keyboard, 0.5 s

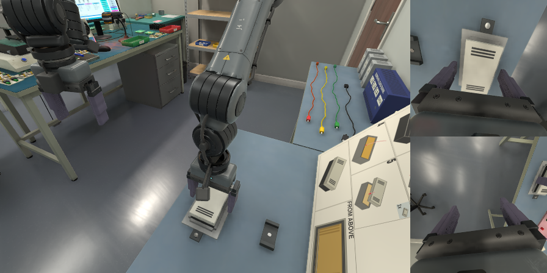R -285 263 405, 0 100 0, 98 0 -18, 94. L 20 453 315, 0 100 0, -90 0 43, 94. Base. Camera 493, 0 62 78, 100 -1 0

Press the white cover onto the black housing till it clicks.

L> d1 r52
